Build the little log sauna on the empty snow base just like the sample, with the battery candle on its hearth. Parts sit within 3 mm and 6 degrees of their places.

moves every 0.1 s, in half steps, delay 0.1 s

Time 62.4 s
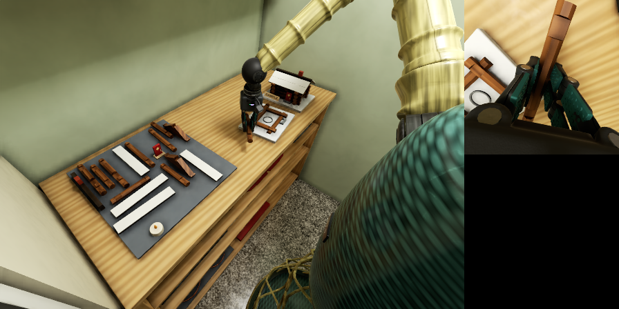C547 R522639425499600499400499499019e610502437

R574494552501536498500e578498489
R574492552501536498500e575494485
R575494550502536496500e568492481
R574496549502534496500e541470469
R567500548501532498500e498440456
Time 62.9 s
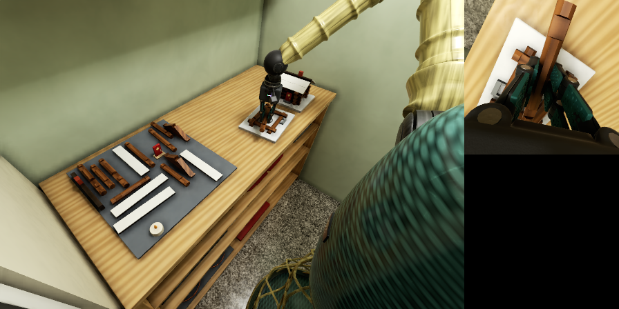C547 R544638440499600499406500535019e635500432

R557502543501528498500e469428455
R546508533503524499500e455440465
R537516524503518499500e453458478
R527524518501512498500e454476489
R513528509e456490498
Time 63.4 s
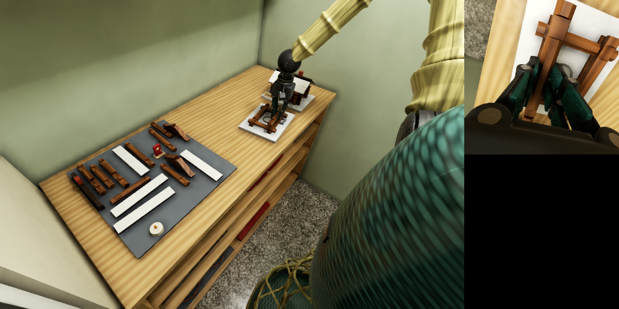C547 R556640448500600500415500553019e627488424

R503518504e466496500
R499506497e484498501
R499500497
hold
hold
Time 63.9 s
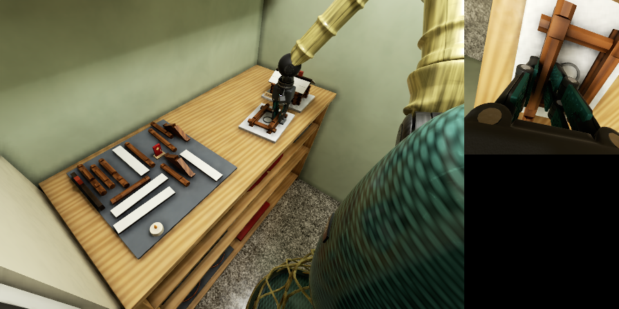C547 R557644448500600500416500554019e620487424

R498504499
R499508497
R499514497
R501516498
R500514500
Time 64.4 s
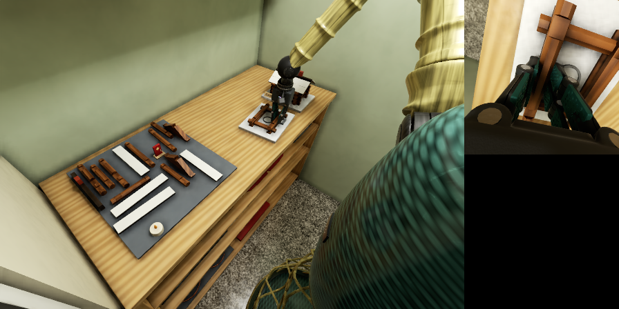C547 R556647448500600500416500554019e618488426

R500510500
R499506497
R499502497
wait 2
R500500500
hold
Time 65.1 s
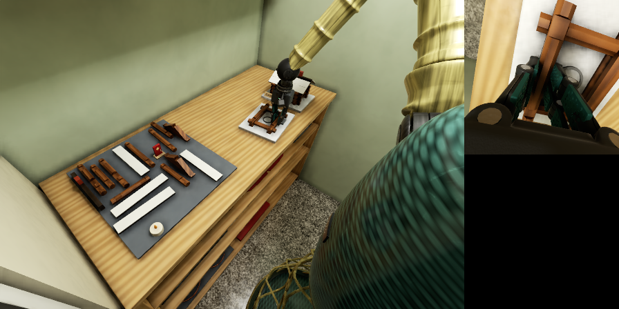C547 R556648448500600500416500554019e617489426

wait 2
R498500499500500500514
R498500499500500500506
hold
R501498498
R501492498
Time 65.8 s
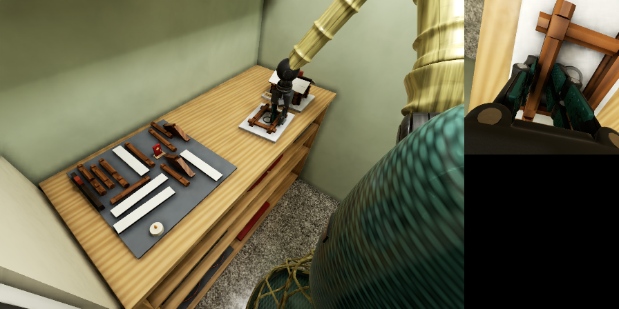C547 R556648449500600500416500554025e617489427

R501480498
R496468491500502500500
R482462475500506500500
R464466457500510500505
R446478436500514500500e440466473
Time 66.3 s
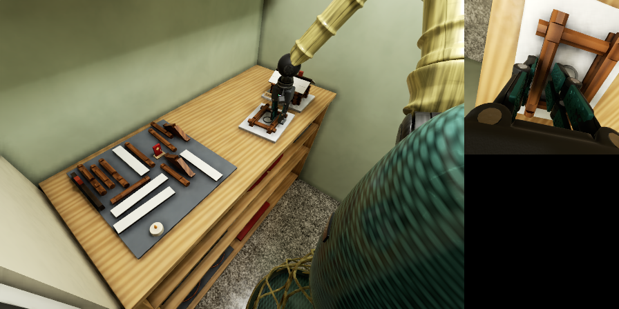C547 R555643446500600500417500555025e618485423

R433488420500516500500e414466471
R429494416500518500500e399468468
R430498414500518500500e397474464
R430500414499518502500e397478460
R429500416499518502500e400480455
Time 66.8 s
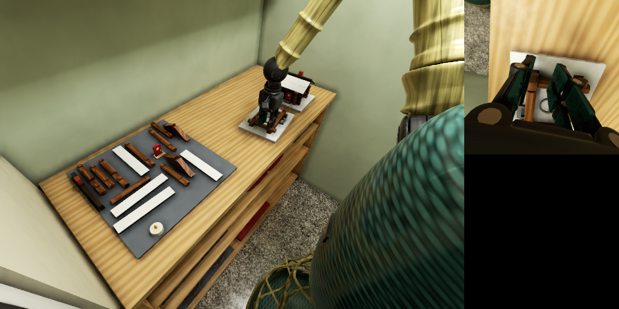C547 R538639426501600501426500567030e594476414

R430500414499518502505
R430500414499520502504
R429498416497520501500
R429498416497518501500
R429500416499518502500
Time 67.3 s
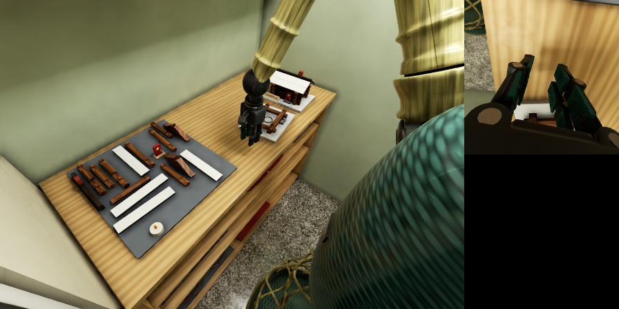C547 R519639403501600501439500579034e566471399

R430500414499518502500
R430500414497518501500
R429500416499518502504
R428500418499518502500
R428500413497518501503
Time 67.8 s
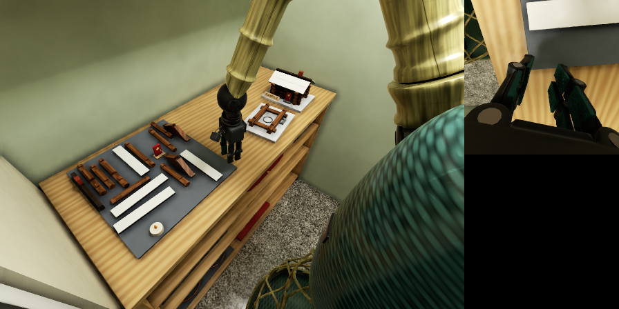C547 R500640380501600500453500588037e545470380

R427498415497518501500
R428498418499518502500
R429498416499518502500
R428500413499518502503e457512444
R427500415499520502500
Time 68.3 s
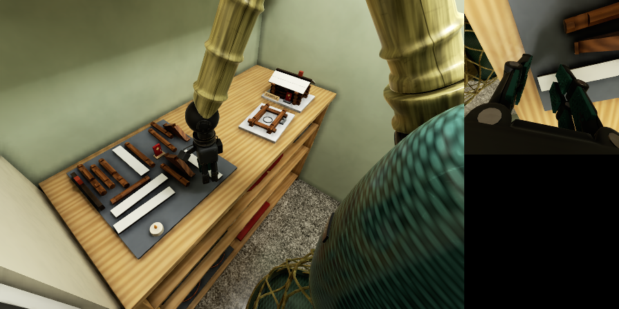C547 R481640357501600500469500595040e530472362

R428500418499520502500
R429500416499518502500
R431500417497516501503
R435500421497516501500
R441502431499516502500
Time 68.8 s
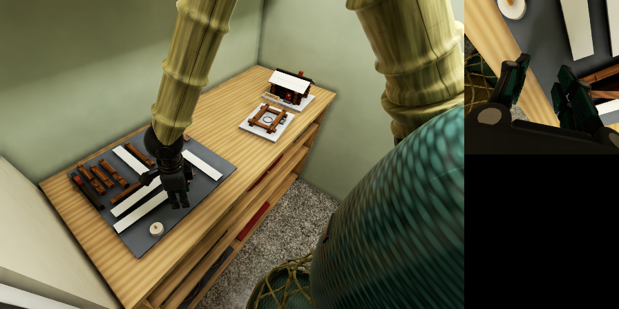C547 R462640334501600500486500599046e519477345

R449506438499514502500e473522466
R457510448499510502500e474526493
R466516462499508502500e475526505
R477520475499506502504e477526506
R486522484499504502500
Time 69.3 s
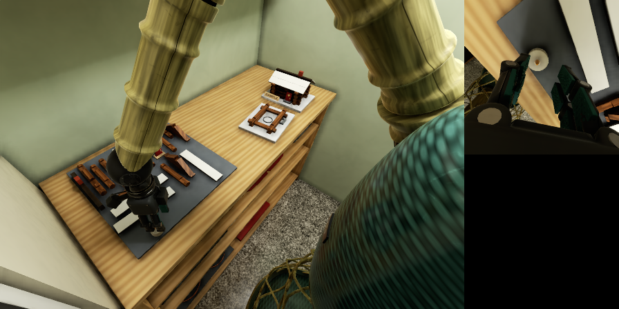C547 R448643318500600499499501600046e510484338

R496520491
R498510499500500500497
hold
R502500501
hold
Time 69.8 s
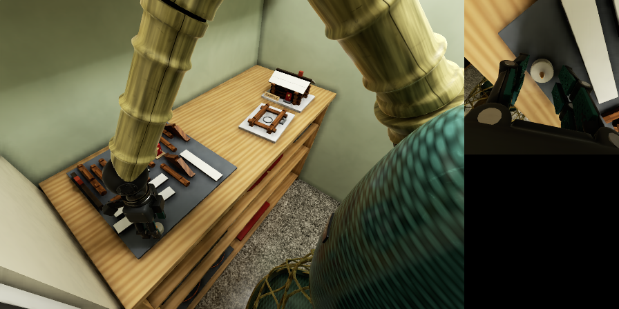C547 R447646317500600499500501600047e508486337

hold
hold
R499510502e493508505
R497520501500502500500e486516511
R498524499e485520512
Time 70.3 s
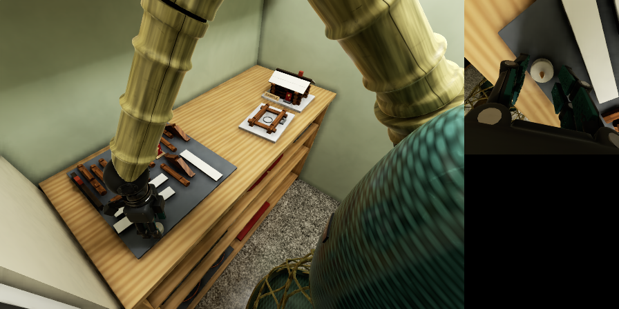C547 R447647317500600499500501600047e507487337

R500520500e488516510
R500512500e495510506
hold
hold
R500498500500500500492
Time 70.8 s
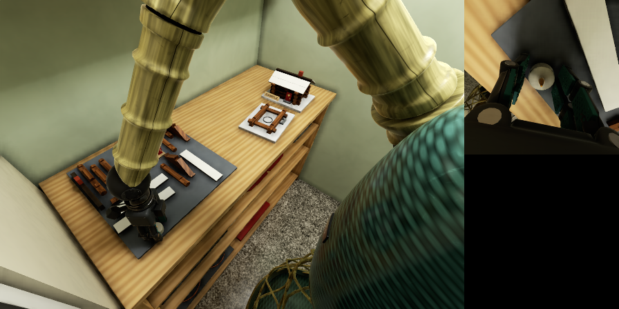C547 R446651317500600499500501600047e505490340

hold
hold
hold
R501500498500500500489
hold
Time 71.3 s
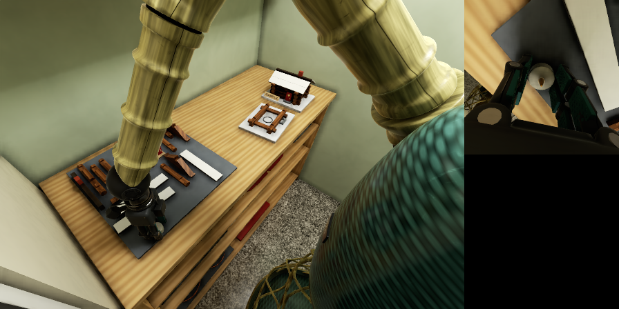C547 R446651317500600499500501600039e505490340

hold
hold
R502498501500500500492
R503488504
R505478507
R520474526500502500500
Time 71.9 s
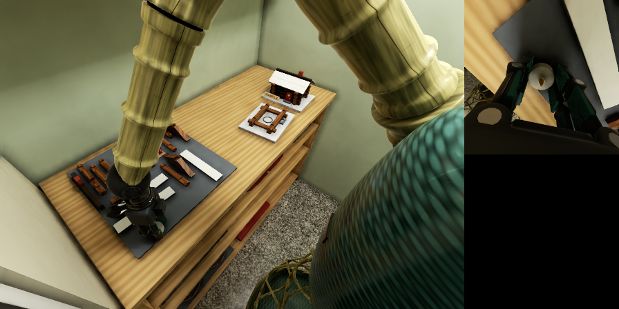C547 R447650317500600499500501600035e506489340

R535478550500504500500
R549484571500506500500
R559490582500506500500
R563492587501506498500
R564492585501508498500
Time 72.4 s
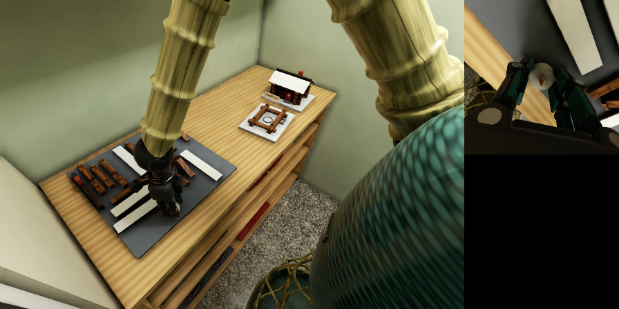C547 R460645336500600499505501600035e516481351

R564492585501508498500
R563492587500508500500e540480557
R562492589500506500500e542482558
R562494589501506498500e542484553
R561494586503508499500e546486551
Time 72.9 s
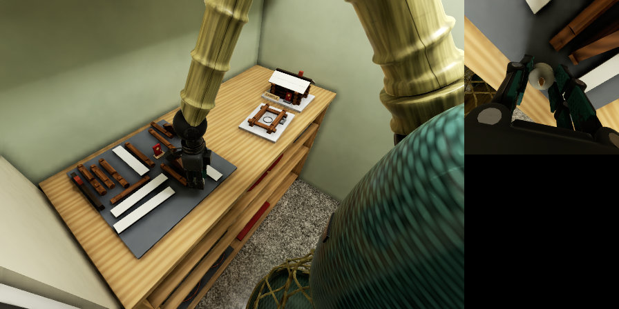C547 R478643360500600499512501599035e528475367

R562492584503508499500e548486550
R563492587503508499500
R563494587501508498500
R561494586501506498500
R563492587501506498500
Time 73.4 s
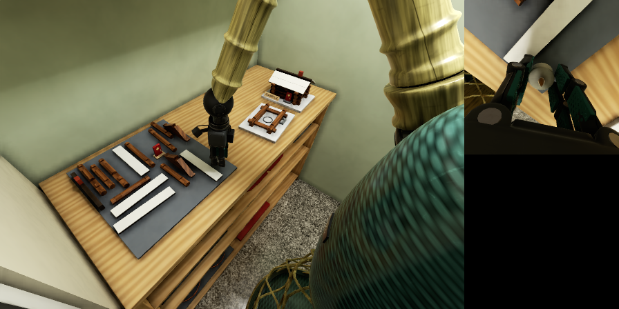C547 R495641383500600499519501598035e542472382

R563492587503508499500
R561492586503508499500
R561492586501508498500
R563494587501506498500
R562492589502506501500e572502548
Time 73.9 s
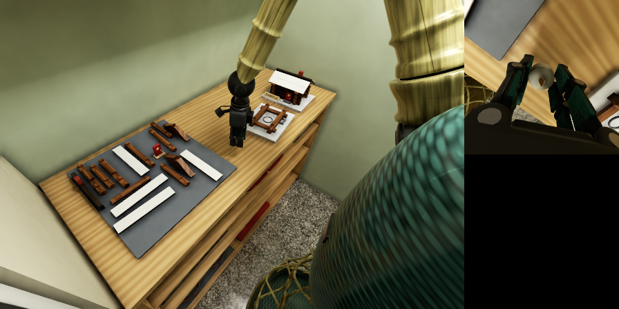C547 R510640405500600499525501597035e557471394

R560492588503508499500e574504548
R561492586501508498500e573506542
R561492586501508498500e571506537
R561492586503508499500
R559492587503506499500
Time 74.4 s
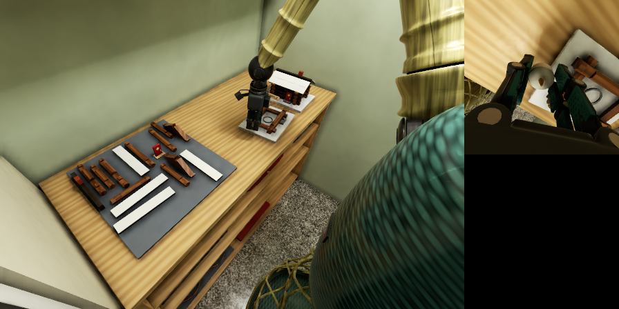C547 R528638428500600499532501595035e578473407

R557494581501506498500
R553496575501506498500
R546500567503506499500
R539504556503504499500e539516520
R528510542501504498500e529518522
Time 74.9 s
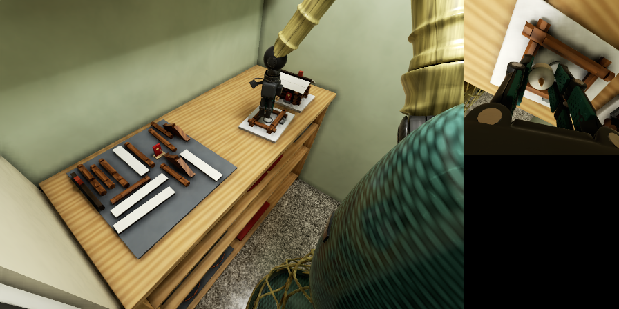C547 R542638449500600500537500593035e596477415

R521514533e513516518
R512520520
R505520507
R500512500
hold
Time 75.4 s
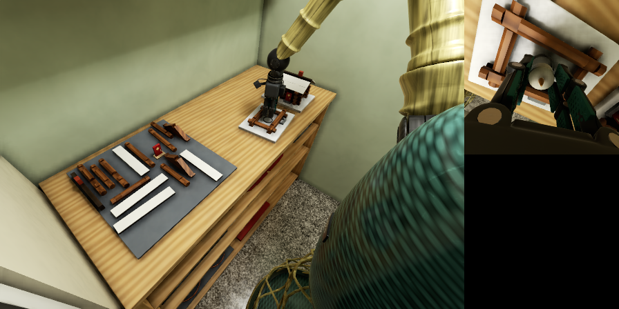C547 R546642455500600500538500592035e599481420

hold
hold
hold
R500520500
R500538500
R497536501
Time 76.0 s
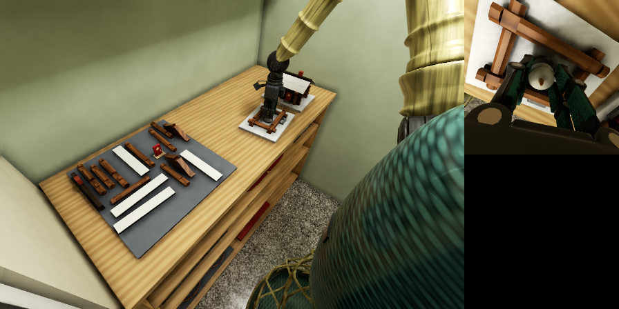C547 R547645455501600500538500592035e598482421

R498522499
hold
hold
R500502500
hold
